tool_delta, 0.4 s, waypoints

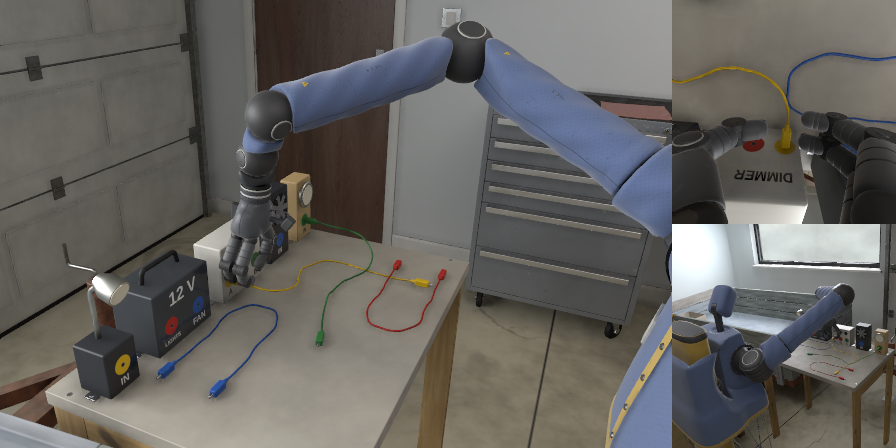R -168 595 1042, -10 99 4, -39 0 -92, 37, tips 0 -30 159, 15 29 160, -15 29 160. Base. Camera 667, 1 42 91, 100 -2 0

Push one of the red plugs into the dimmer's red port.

R561449472493463530502t500499500i500501500m500501500 B500500501
